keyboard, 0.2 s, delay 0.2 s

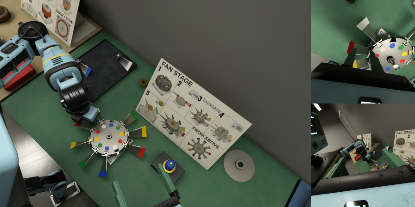R 9 562 81, -44 7 90, 86 31 40, 110. L -202 860 341, 0 100 -1, 92 0 -39, 40. Base. Camera 1828, 8 89 45, 100 -9 0

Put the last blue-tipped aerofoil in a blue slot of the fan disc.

L> a12 w45 q10
